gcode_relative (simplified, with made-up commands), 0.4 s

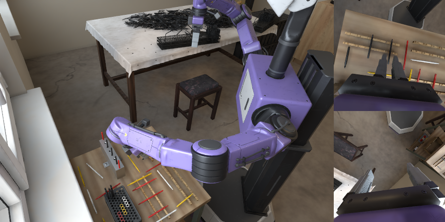R 368 -282 335, 0 0 -100, 0 100 0, 94. L 510 225 44, -31 -30 -90, -70 71 0, 18. Camera 358 795 789, 9 -75 -65, -99 -16 4

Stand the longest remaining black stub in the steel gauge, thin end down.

T2 G91 G1 X0.3 Y0.0 Z-13.0
